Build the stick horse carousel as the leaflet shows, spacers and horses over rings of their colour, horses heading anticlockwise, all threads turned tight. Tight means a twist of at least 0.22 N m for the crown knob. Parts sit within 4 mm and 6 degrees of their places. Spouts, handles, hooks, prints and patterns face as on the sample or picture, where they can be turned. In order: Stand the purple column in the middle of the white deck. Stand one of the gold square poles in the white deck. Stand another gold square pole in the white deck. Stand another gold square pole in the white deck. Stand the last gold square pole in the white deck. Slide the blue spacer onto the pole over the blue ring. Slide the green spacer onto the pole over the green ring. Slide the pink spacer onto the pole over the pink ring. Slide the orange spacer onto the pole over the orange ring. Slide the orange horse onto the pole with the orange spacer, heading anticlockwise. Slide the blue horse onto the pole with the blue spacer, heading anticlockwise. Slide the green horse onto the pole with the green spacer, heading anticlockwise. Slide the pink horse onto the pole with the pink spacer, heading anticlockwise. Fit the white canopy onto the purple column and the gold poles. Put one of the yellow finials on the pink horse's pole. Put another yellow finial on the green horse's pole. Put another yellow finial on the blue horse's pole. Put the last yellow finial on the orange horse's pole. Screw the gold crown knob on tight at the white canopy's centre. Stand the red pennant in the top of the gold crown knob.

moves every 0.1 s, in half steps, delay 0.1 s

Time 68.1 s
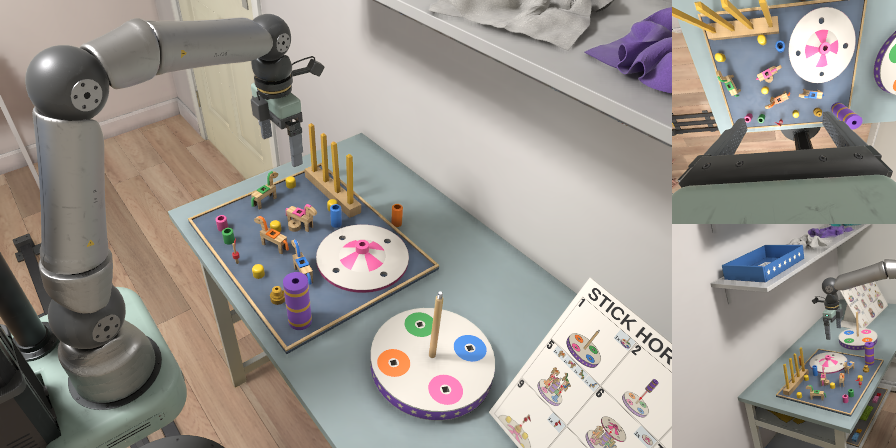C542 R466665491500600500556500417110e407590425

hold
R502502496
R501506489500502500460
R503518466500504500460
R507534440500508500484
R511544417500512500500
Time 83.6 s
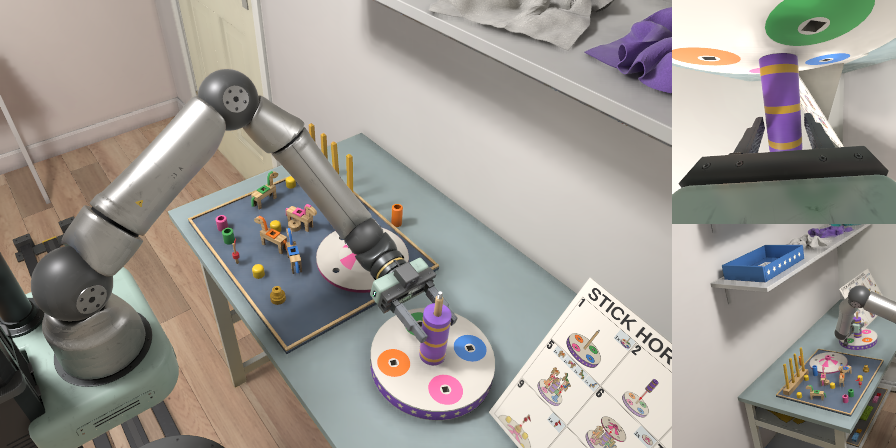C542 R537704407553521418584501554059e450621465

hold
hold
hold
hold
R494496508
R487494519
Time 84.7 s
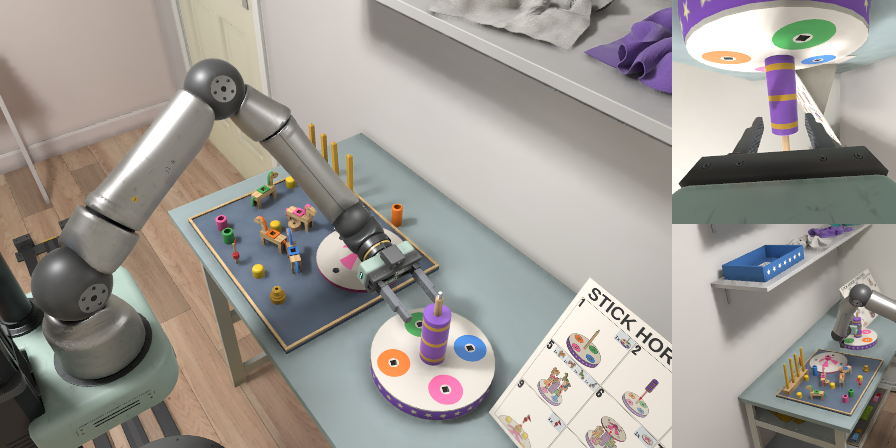C542 R531701417553522418584501554059e445617468

R497500503
hold
R500500500
hold
R498500507501502502500
R494498518505508503467
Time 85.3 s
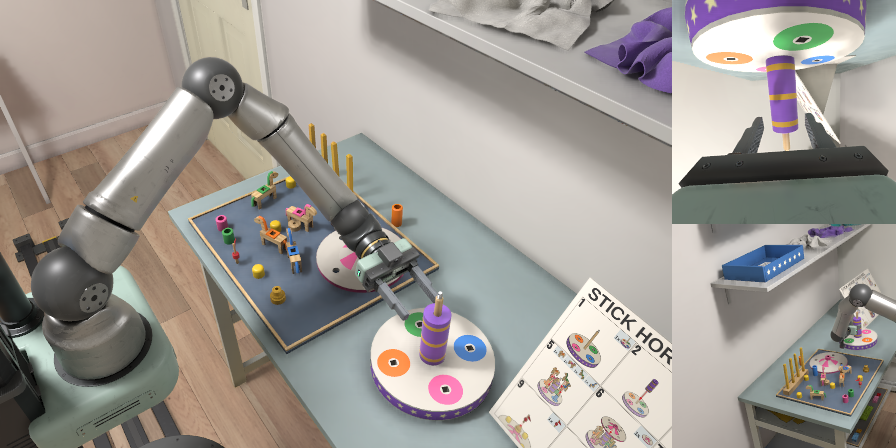C542 R530701418552522418584501554059e444617468

R484494543515522508500
R473490570527534514500
R464486593536544514500
R458482609541550515500
R457480617546552511500
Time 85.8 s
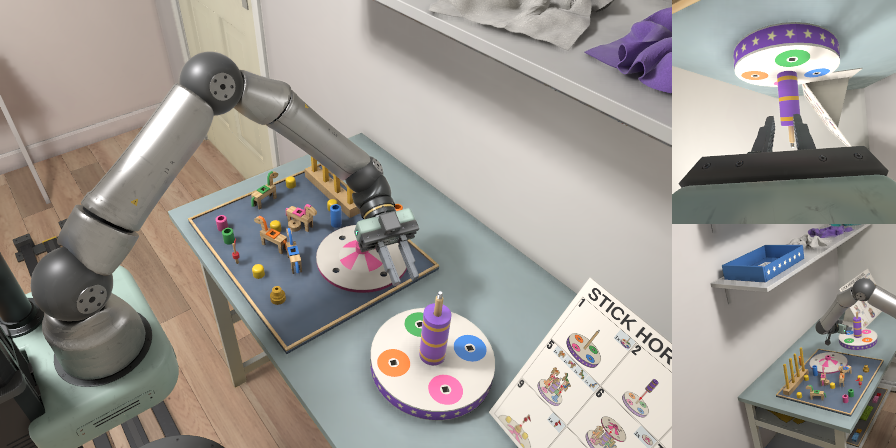C542 R523698435525545414596500528026e445612463

R457478617546554505500
R459476621545554501500
R460476623546554498500
R463476623546554493500
R465476623545554488500
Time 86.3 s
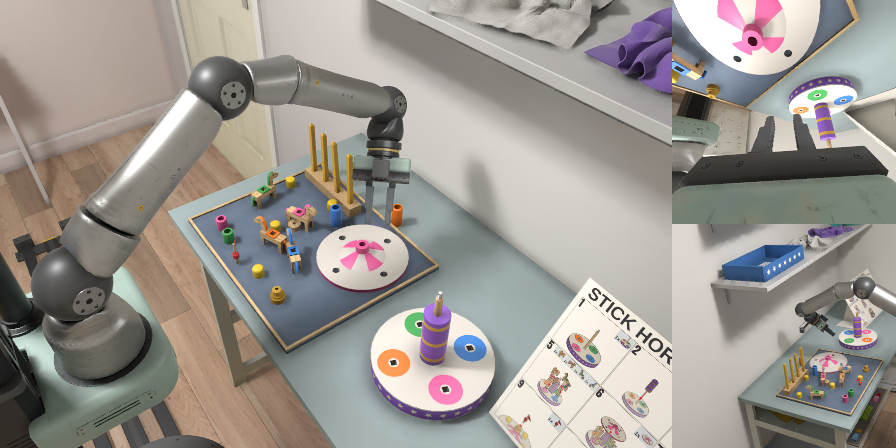C542 R512692468486578439598501479026e449612459

R468476626543554482500
R471478627542554478500
R471482630541556474500
R472486625535556470500
R478490610530550470500
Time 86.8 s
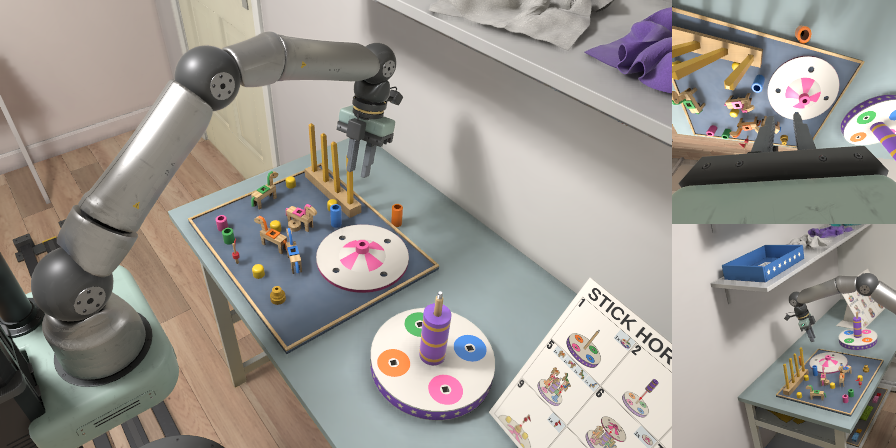C542 R504686503485597483575500434026e445607458

R484494592525540474500
R491498557514526483500
R496502527506512492500
R501504510505506496500
R501500504
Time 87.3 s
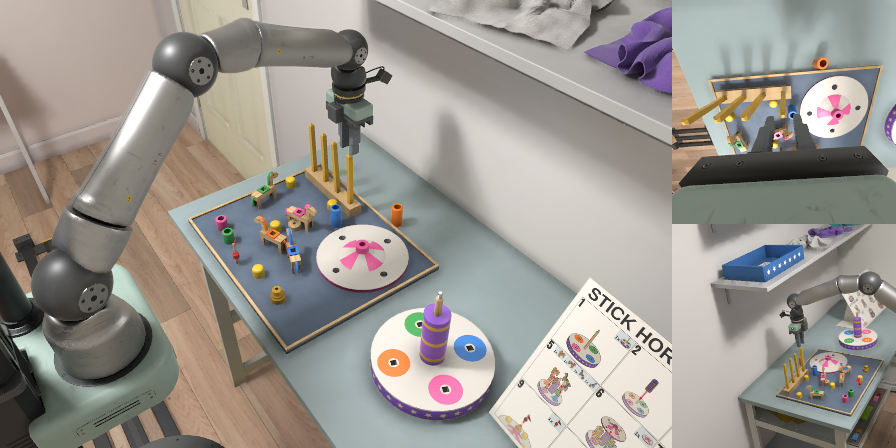C542 R500685520499600500556500417026e437603462

R500500503
hold
hold
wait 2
R500510497499500498500
R500520497
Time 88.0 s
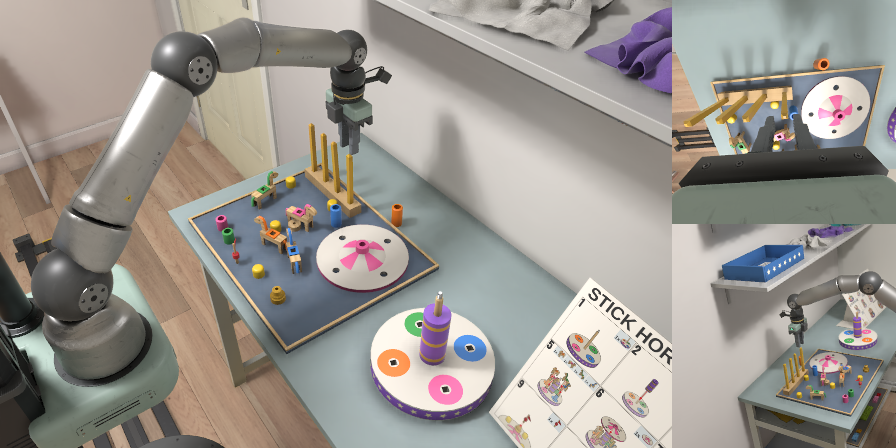C542 R500685521500600500555501417026e436603462

R499534498
R499544498
R500548500
R500546500
R500538500
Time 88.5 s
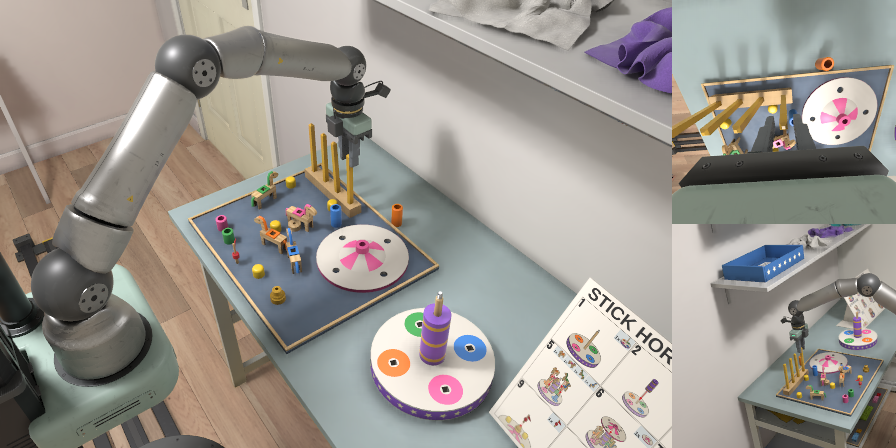C542 R500695520500600500555500417026e437605463

R500526500
R500512500
hold
hold
R500500500500500500474
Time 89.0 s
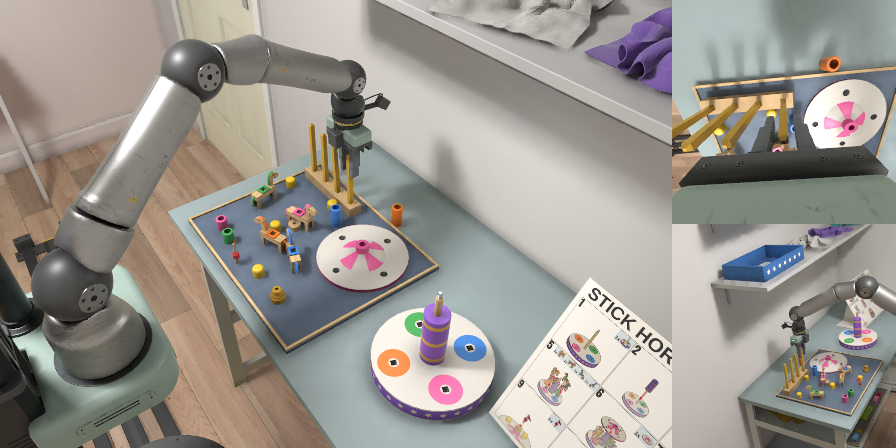C542 R500701520500600500555500417026e438607464

hold
hold
hold
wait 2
R500488500
R499472498
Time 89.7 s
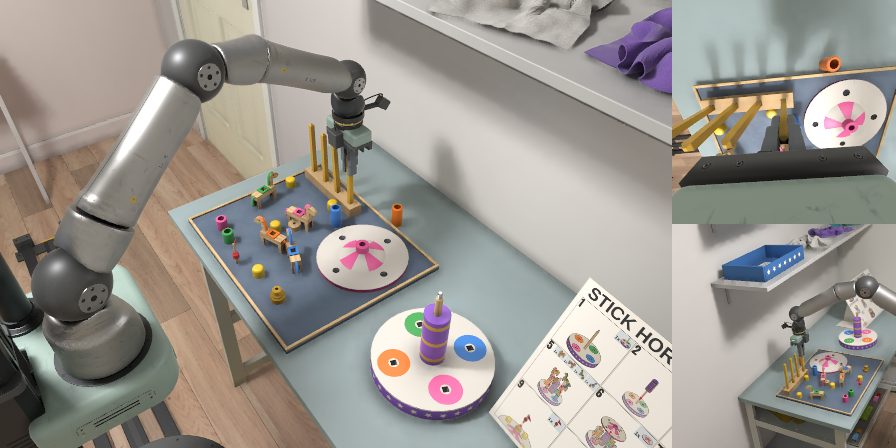C542 R500701520500600500555500417010e438607464

R498448494
R494432481
R483442449499504498500
R473464418500506500500
R468482394498508501500
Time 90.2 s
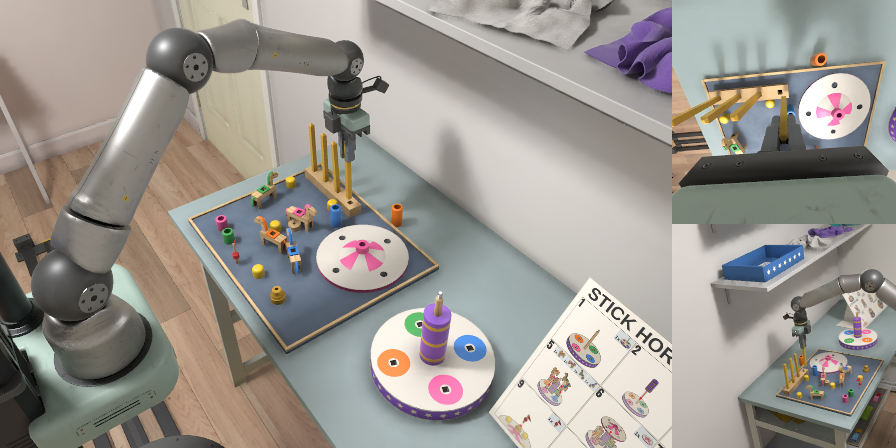C542 R499689517501600500555500416010e434599459

R467496381498508501500
R468502378498508501500
R471500375500510500500
R481500375500510500500
R488502377498510501500
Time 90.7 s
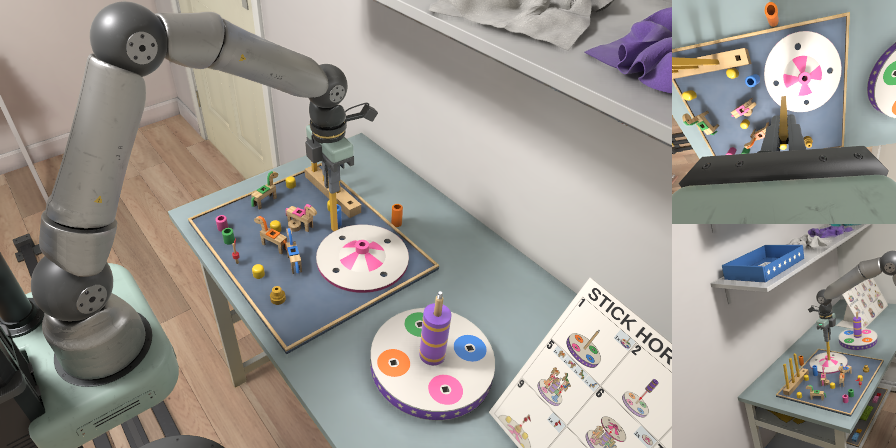C542 R490686483501600500547500412010e424582440

R497504379498510501500
R507506381498510501500
R518508385500510500500
R531510390500510500500
R540508393498508501500e522504486
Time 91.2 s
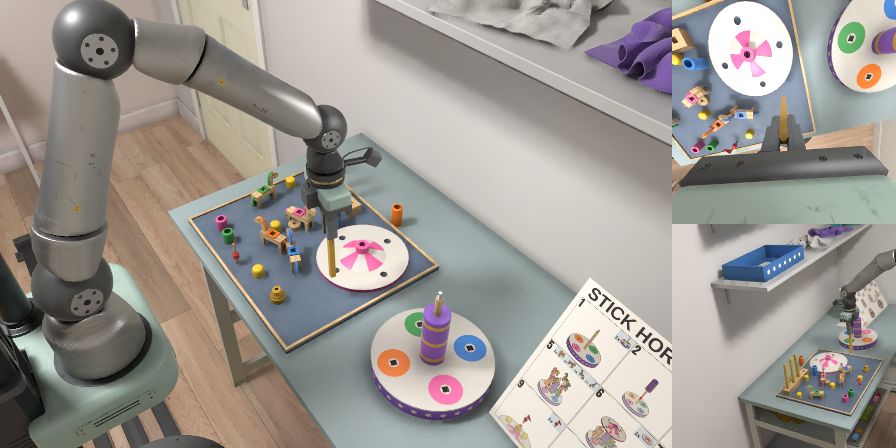C542 R490687450500600500539500408010e420576426

R553508395498508501500
R564510399499510498500
R574510401499510498500
R580508406500510500500
R587508408500510500500
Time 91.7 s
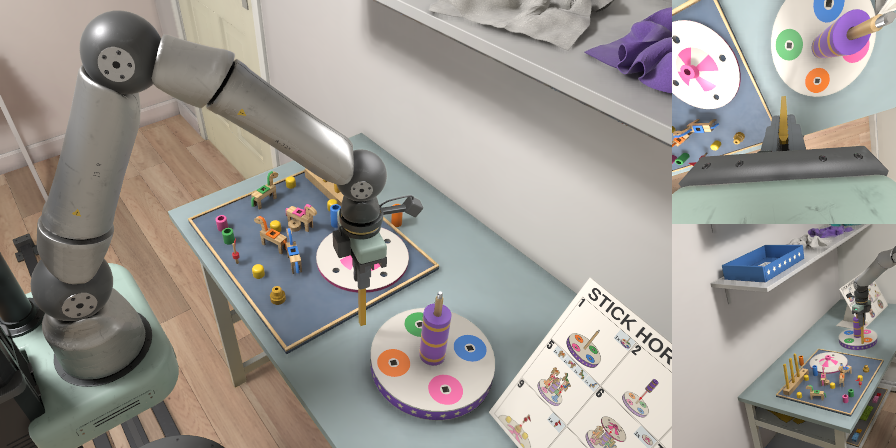C542 R506690421500600500530500405010e431580422

R593508411499510498500
R595508417499508498500
R591508425500508500500
R581508434500508500500
R555506456
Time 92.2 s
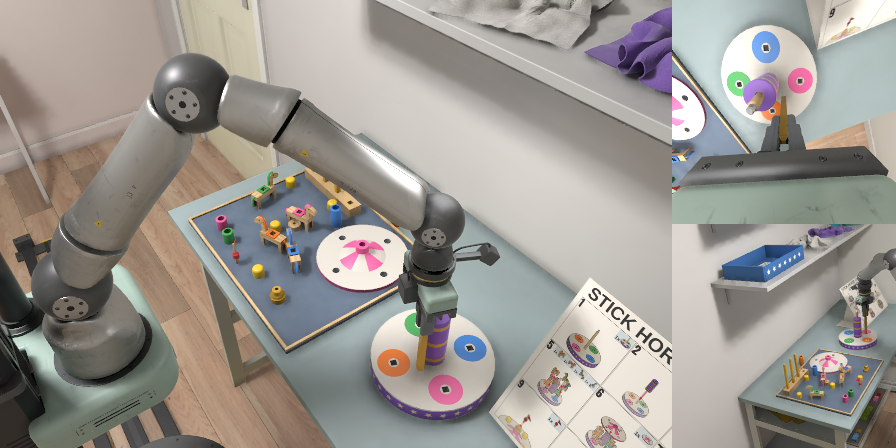C542 R531692398499600500522500402010e452592416

R527502480500502497500
R509498492
R503500497
hold
hold
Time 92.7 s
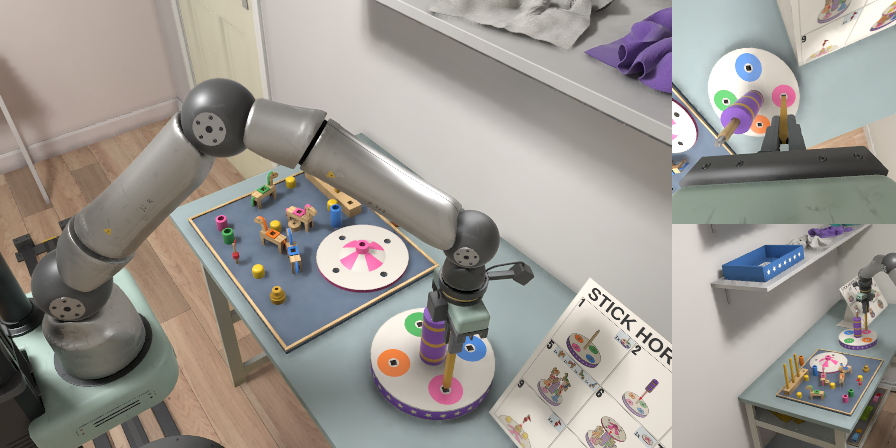C542 R539693391500600500520500402010e459598413

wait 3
R500508500
R500516500500502500500
R501518502
R501516502
R500520500
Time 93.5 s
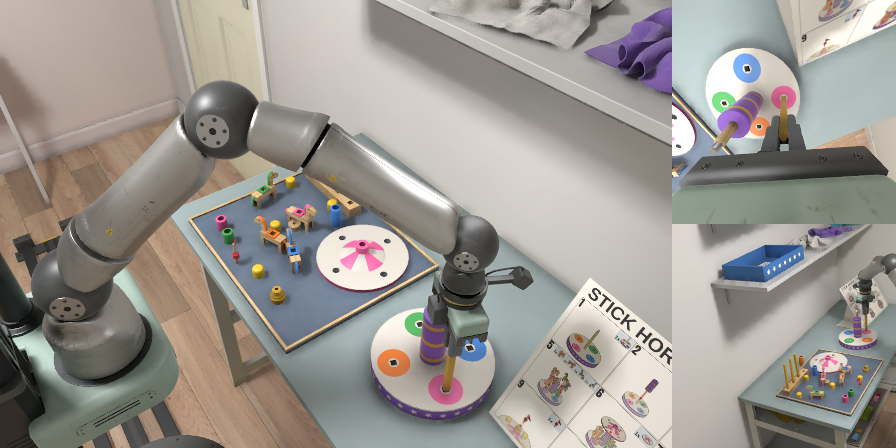C542 R539695391500600500519500402010e459599413

R500526500
R500530500
R500532500
R500532500
R500528500
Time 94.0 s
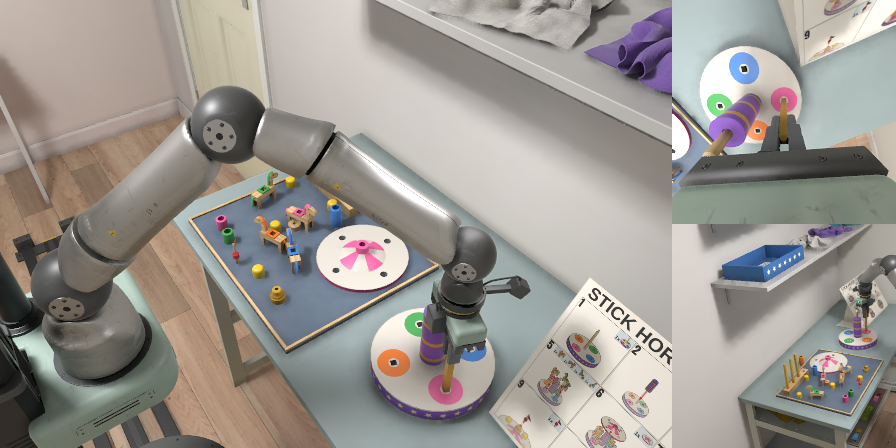C542 R539701392500600500519500402010e461601413

R500526500
hold
hold
R500520500
R500514500500500500513
R500506500
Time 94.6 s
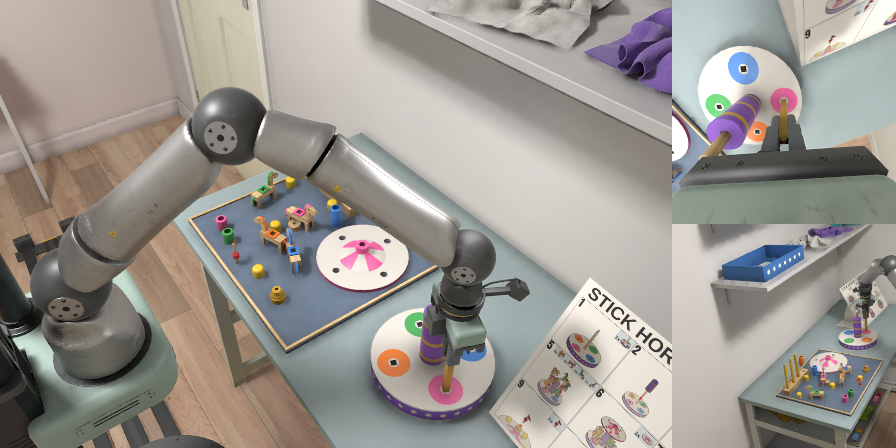C542 R539701392500600500519500402010e462601413

R500500500
hold
hold
hold
hold
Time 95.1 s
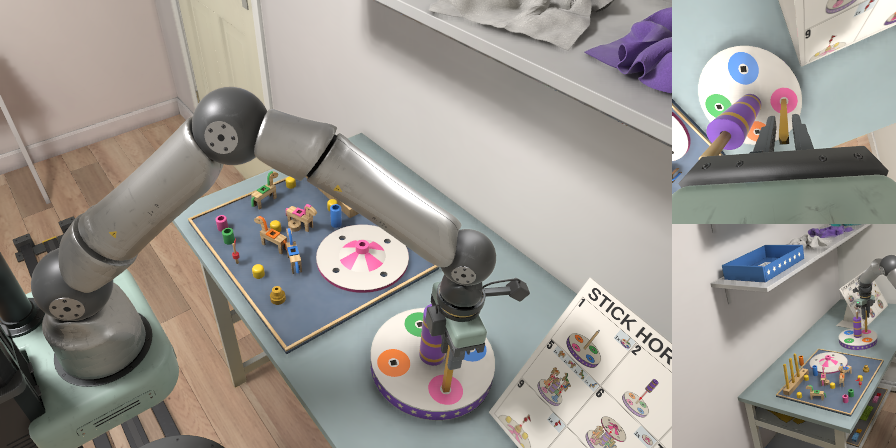C542 R539701392500600500519500402023e461601413

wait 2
R500490500
R500476500
R500448500
R498424501
R496414511e472474510
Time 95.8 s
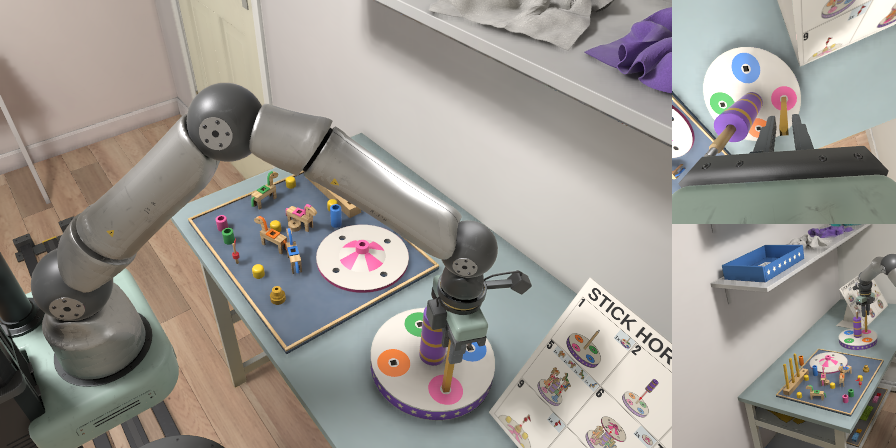C542 R539695392500600500519500402023e459598413

R492422525500498500503
R483450554498494501500
R472476581498492501500
R466494605498492501500
R463498615499492498500
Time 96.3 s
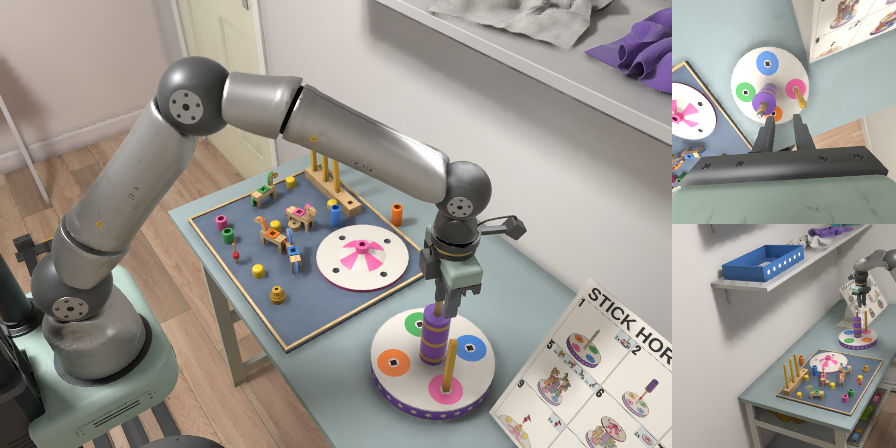C542 R535679403500600499522499403026e450591418

R463500618500492500500
R462502619500490500500
R462504616498490501500
R460504617498490501500
R460506617499490498500
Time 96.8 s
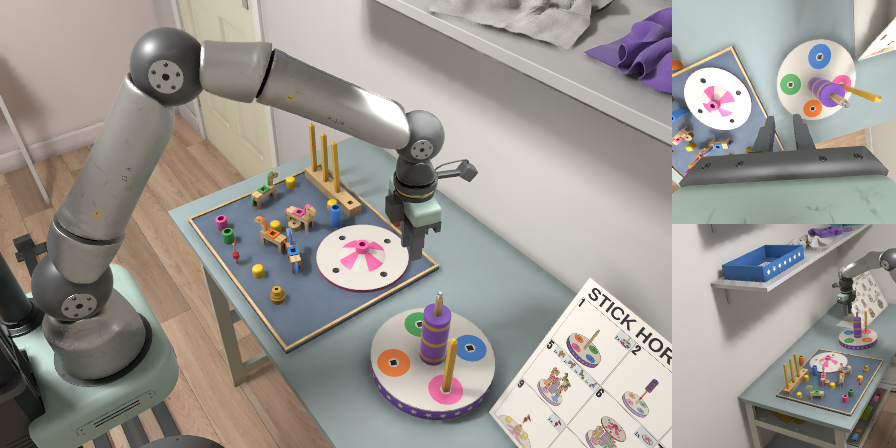C542 R524679435500600498531498405026e441586429

R460508617499492498500
R462508616500492500500
R463510618500490500500
R462508616500490500500
R462508619498490501500
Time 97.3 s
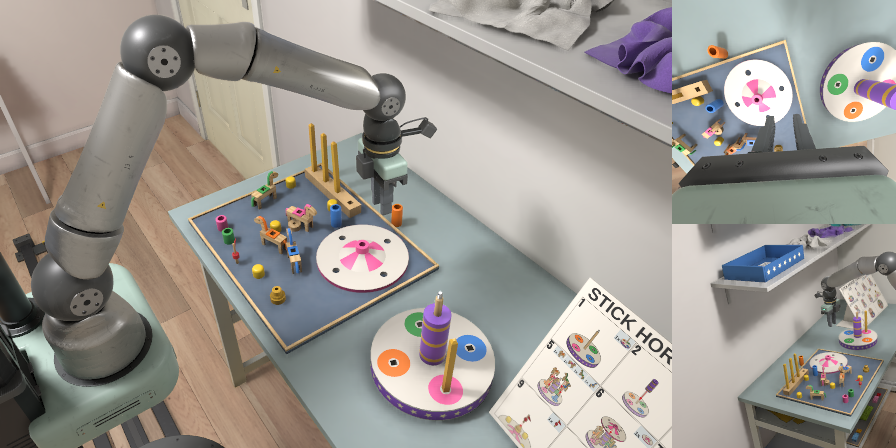C542 R514681467501600497539497408026e435587439

R463508618497490500500e487522556
R462508619499490498500e487524556
R460508617500490500500e490528553
R462508616500492500500
R460508617500492500500
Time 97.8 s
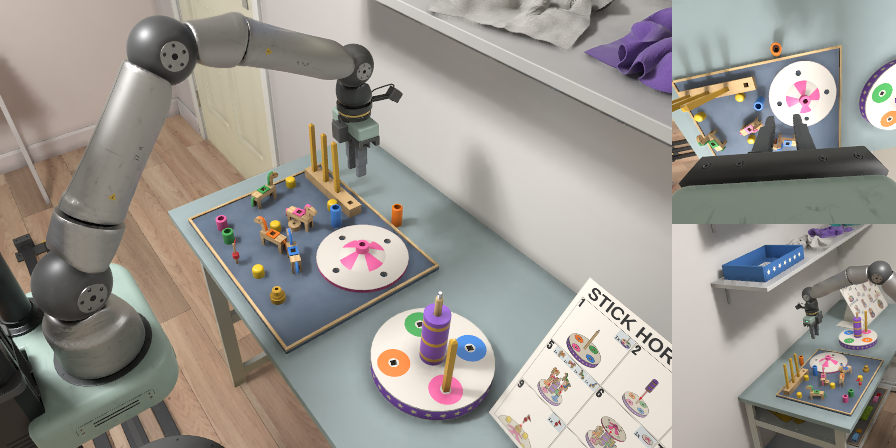C542 R504683497502600496547495412026e432593454

R462508616500490500500
R467508604499490498500
R471506587500492497500
R480504556502496499500
R492502528
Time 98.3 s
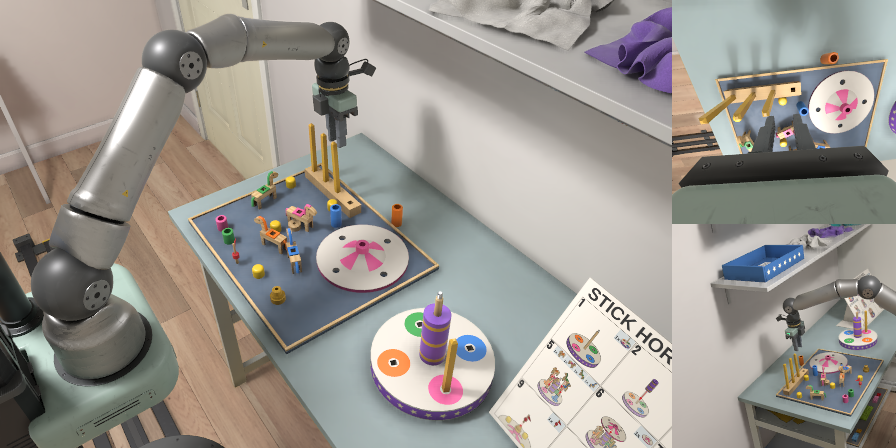C542 R493685529503600495554494416026e431605468

R499500511
hold
hold
R500500500
hold
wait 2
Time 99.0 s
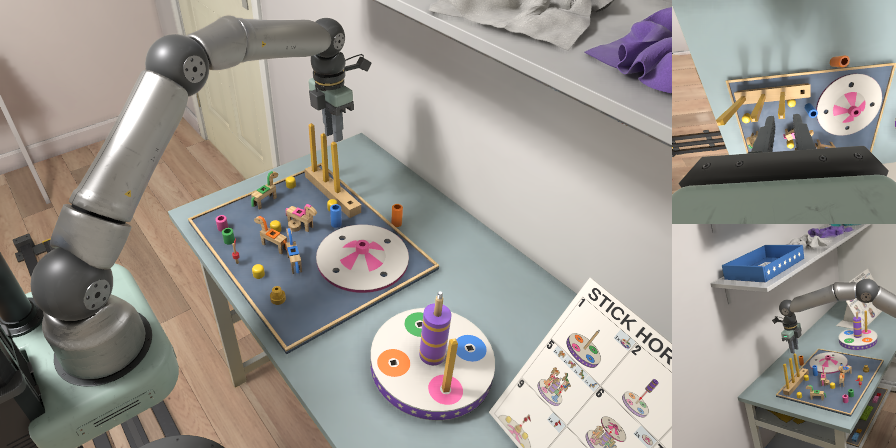C542 R492685533503600495555494417026e431607470

R500510500
R500522500500498500500
R500536500
R500544500
R500548500
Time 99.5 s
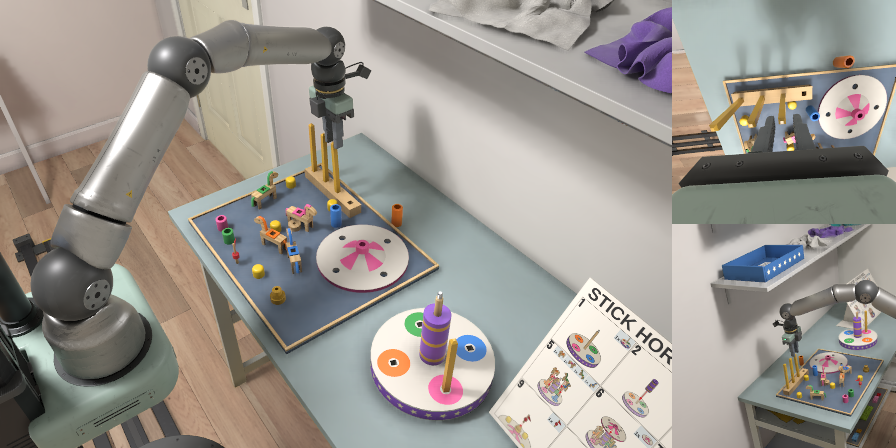C542 R492691533503600495556494417026e431608471

R500548500
R500538500
R500524500
R500512500
hold
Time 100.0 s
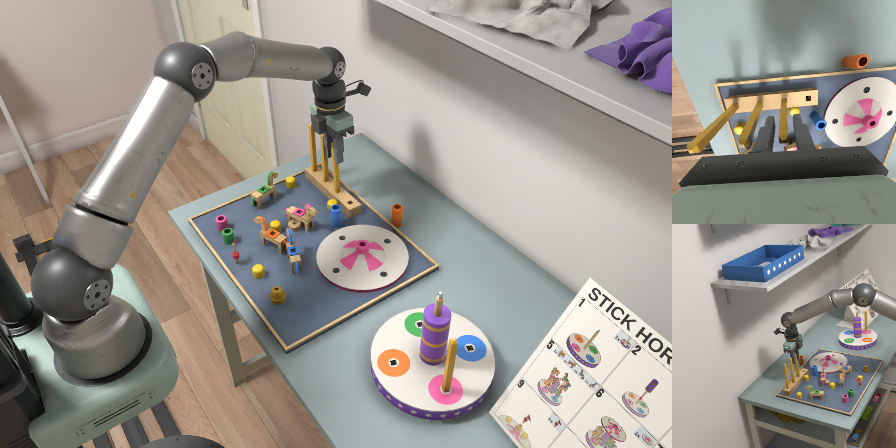C542 R492701533503600495556494417026e432612473

hold
R500500500500500500474
hold
hold
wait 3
R500488500
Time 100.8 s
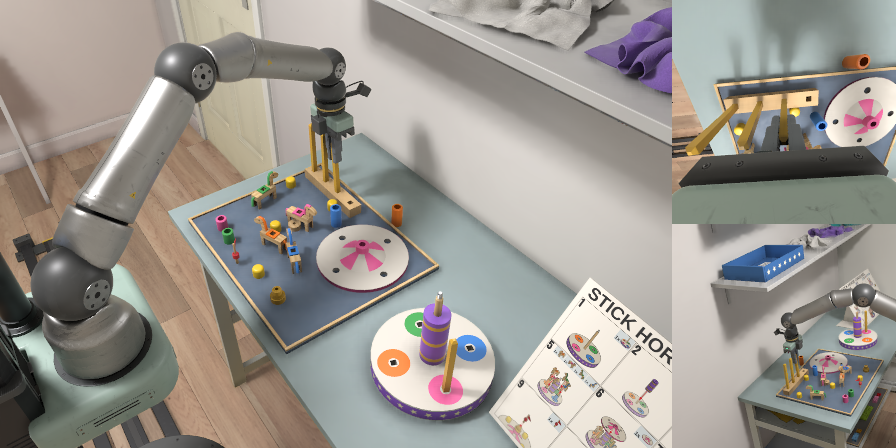C542 R492701533503600495556494417010e433612473

R500472500
R502458496
R507452486
R520466462500504500500
R533488433500506500500
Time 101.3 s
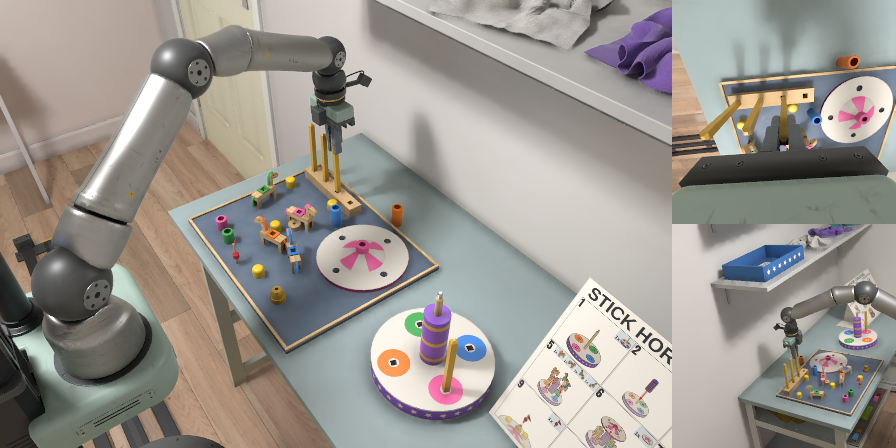C542 R493693532503600495556494417010e432609471

R546500409501508502500
R554500394501510502500
R559500387501512502500
R558502386500512500500
R558502386500510500500e520484459
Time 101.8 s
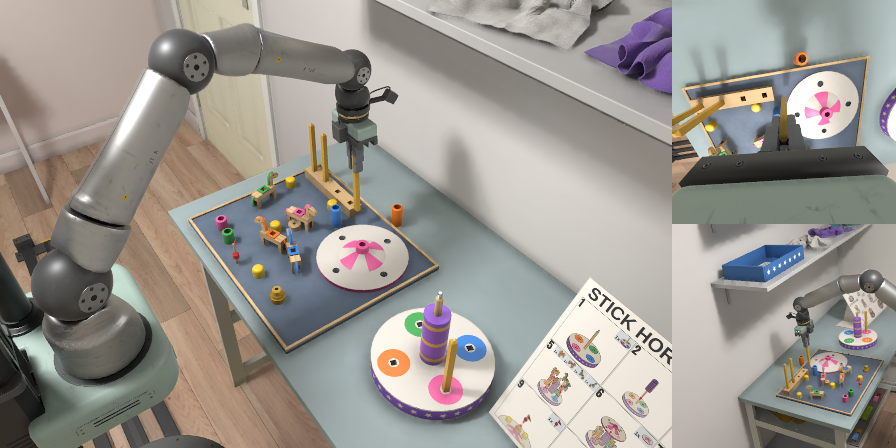C542 R504692510502600496549496413010e436600459

R558500386501510502500
R558500386501510502500
R558502386500510500500
R556502387500512500500
R559500387501512502500
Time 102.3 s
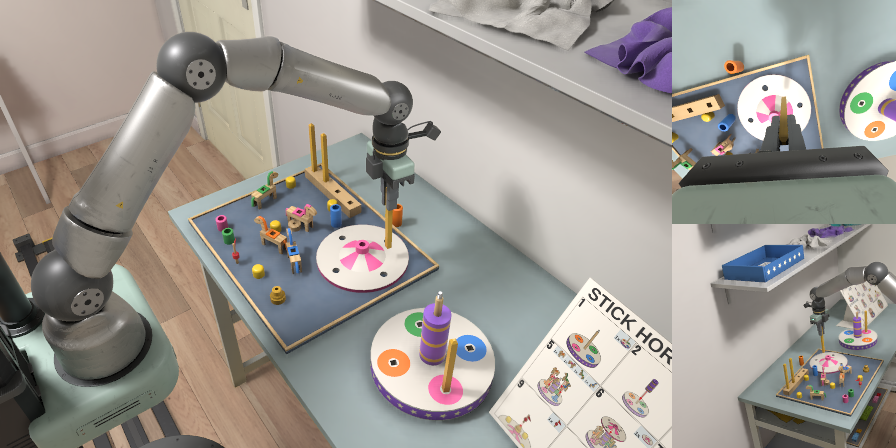C542 R520692478501600497540497409010e444597447

R559500384501510502500
R558502386500510500500
R558502388502510499500
R559502387502512499500
R559500384502512499500
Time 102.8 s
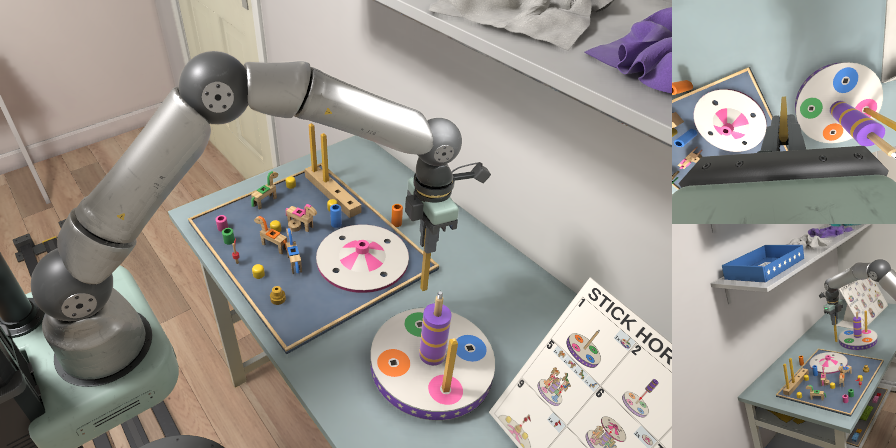C542 R537692444500600498530498405010e454599434

R556502387501510502500
R551502402501508502500
R542502420500508500500
R526500450
R512500477
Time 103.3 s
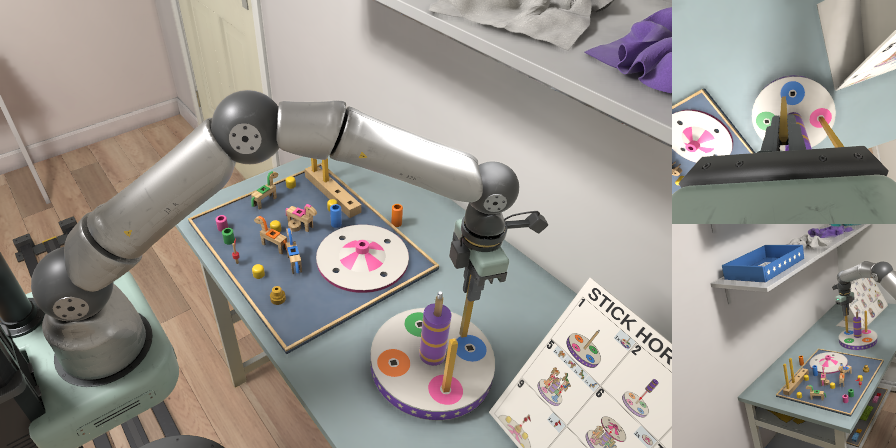C542 R552693416499600500521500402010e466608421

R503498495
R500500497500502500500
hold
hold
hold
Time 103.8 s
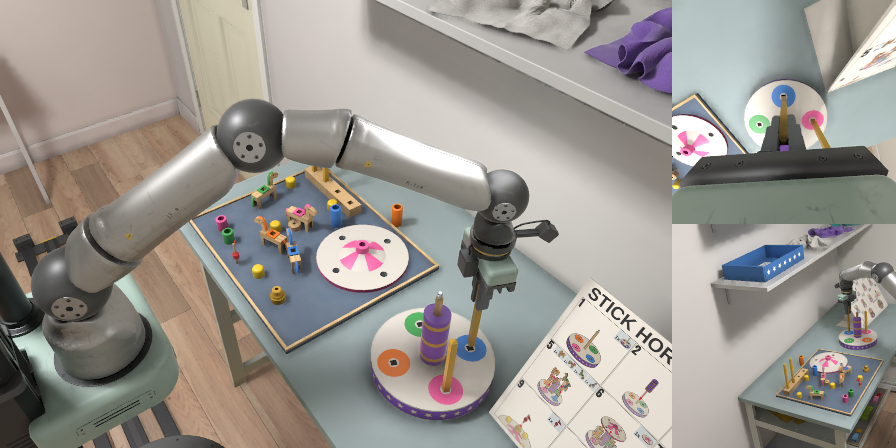C542 R553693413499600499519500402010e467609419

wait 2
R500508500502500499500
R498516501
R498518501
R501516502
R500520500
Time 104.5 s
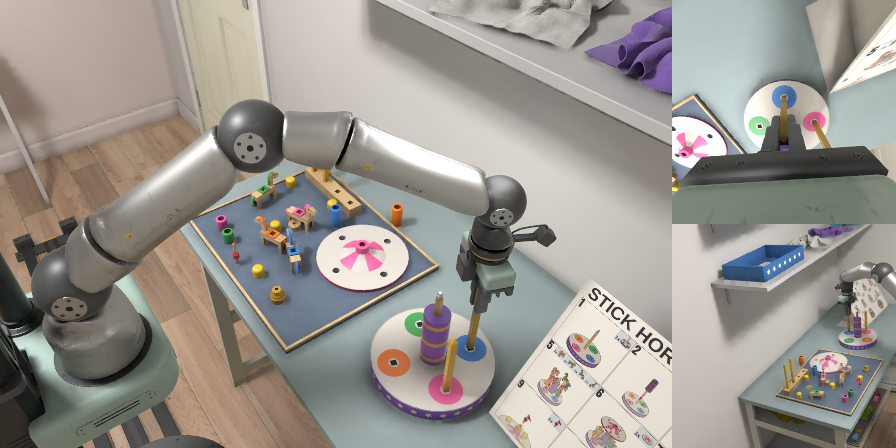C542 R553695413500600500519500402010e467609419

R500526500e506510508
R500532500
R501534502
R500532500
R500528500
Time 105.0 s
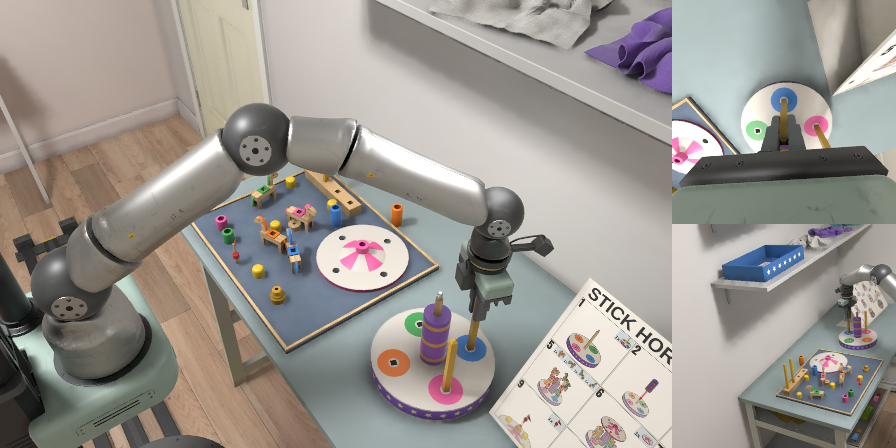C542 R553701413500600500519500402010e469611420

R500526500
hold
hold
R498520501
R498514501500500500513
R500506500
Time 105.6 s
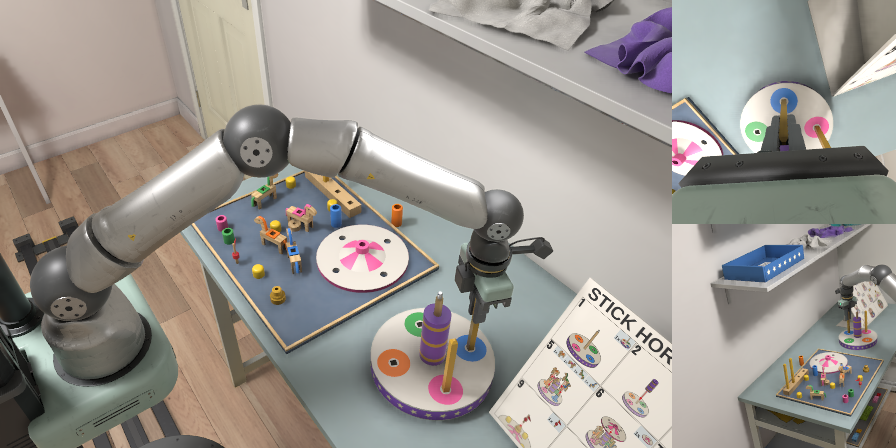C542 R553702413500600500519500402010e469612420

R501498502
hold
hold
hold
hold
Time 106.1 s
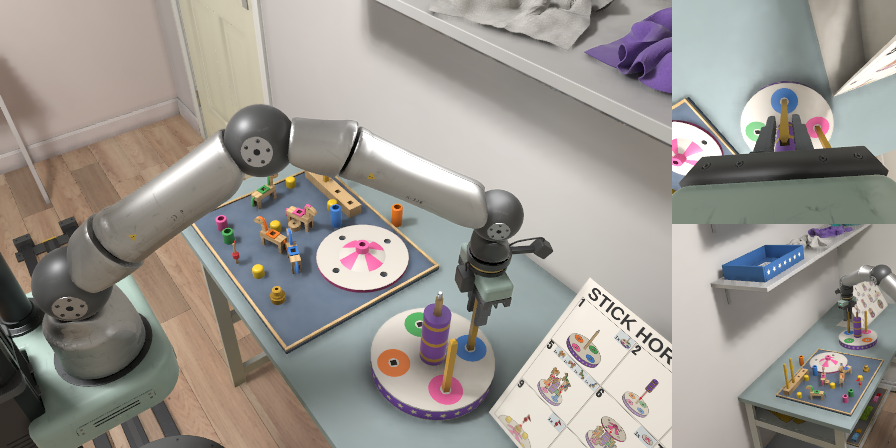C542 R553702413500600500519500402023e469612420

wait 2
R500488500
R500474500
R500444500
R498420501
R490420516500498500500
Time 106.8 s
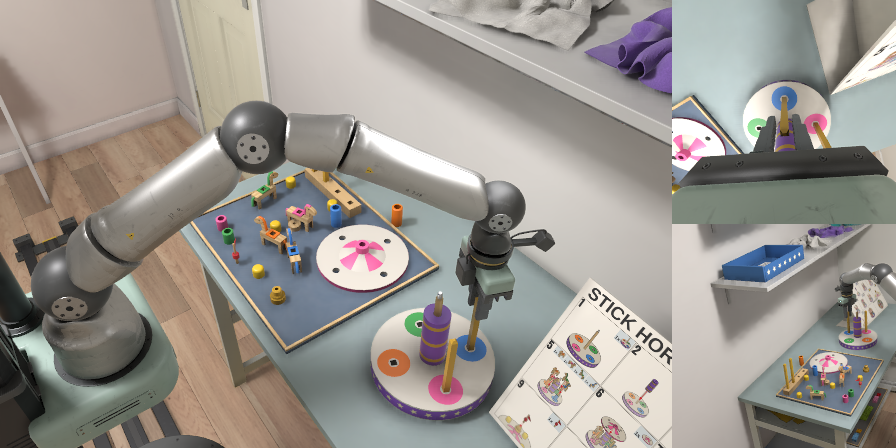C542 R553695413500600500519500402023e467609420

R481440537500496500503
R466468568500494500500
R452490592500492500500
R443502609500490500500
R441504613500490500500
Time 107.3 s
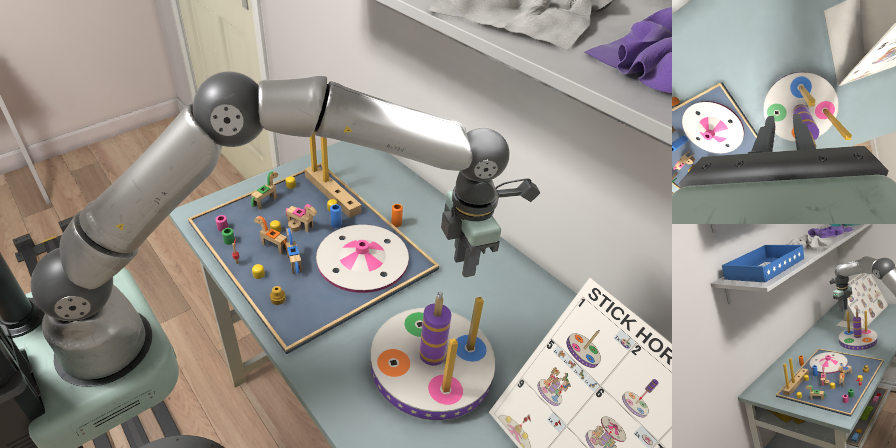C542 R548682424501600500523500403026e458600425

R441504616501490502500
R439504617501490502500
R441504616498490501500
R441502616500490500500e463494549
R441504616500490500500
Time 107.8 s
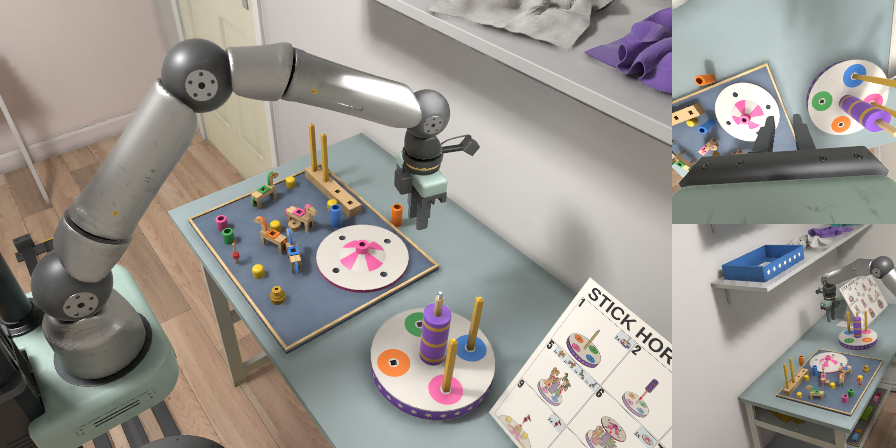C542 R530683459500600500533500406026e447594437

R438504615500490500500
R441504616500490500500
R441504616500490500500
R439504617501490502500
R441504616501490502500
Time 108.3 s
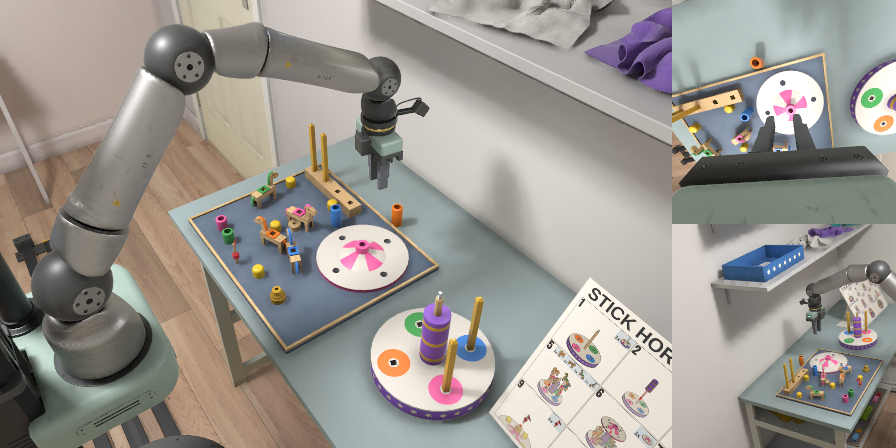C542 R513684491500600500542500409026e438595450

R441504616500490500500
R441504616500490500500
R441502616500490500500
R442504614500490500500
R444504605500492500500
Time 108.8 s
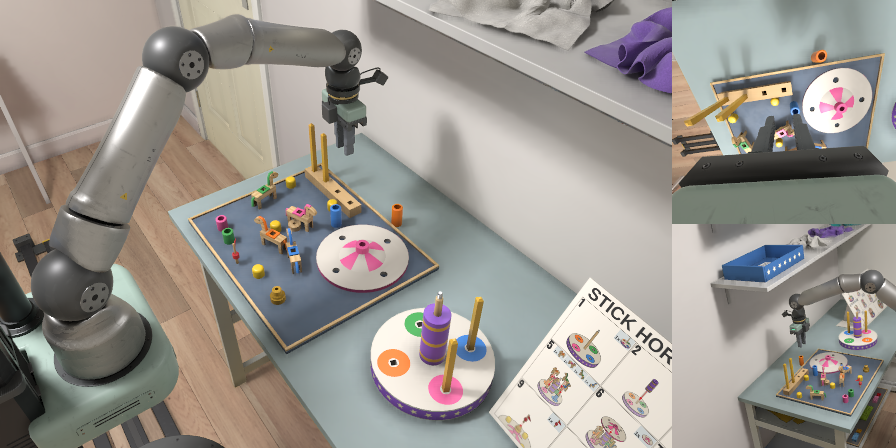C542 R496685523500600500550500414026e433601463

R453504590501492502500
R469502560
R486502530500498500500
R495500510
R498498504
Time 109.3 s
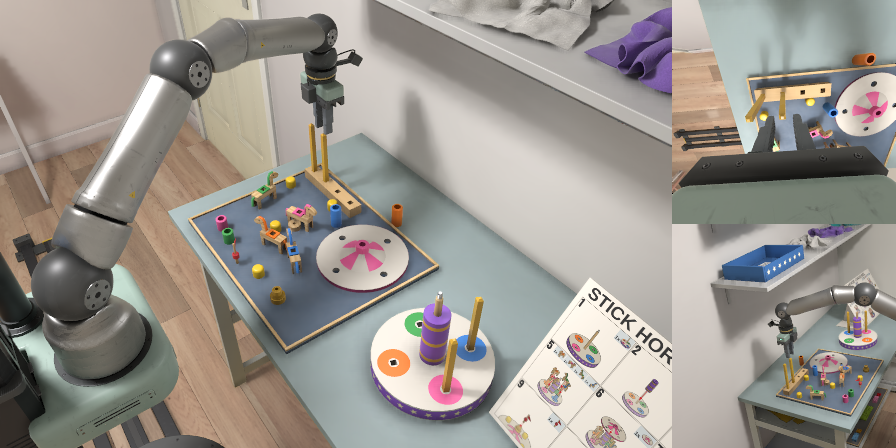C542 R486686542499600500555500417026e431611473

hold
R500500500
hold
hold
R500500500
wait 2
R500510500
R500520497502500499500
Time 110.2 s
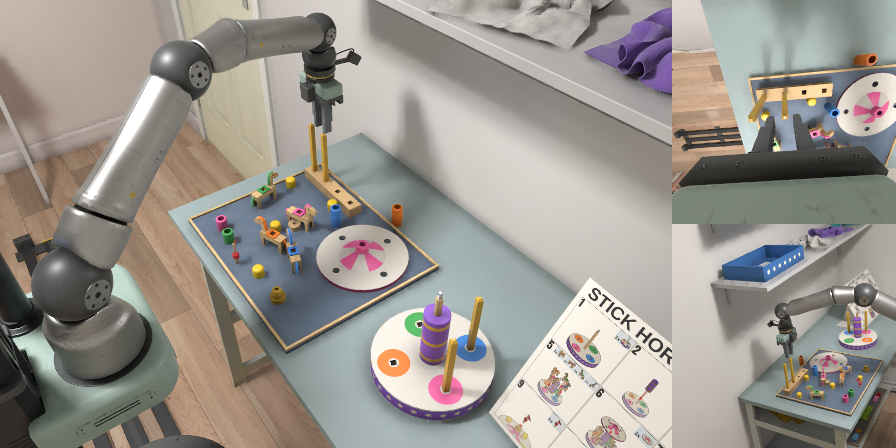C542 R485685543500600500555500417026e431611473

R500534497
R499542498
R499548498
R500546500
R500538500
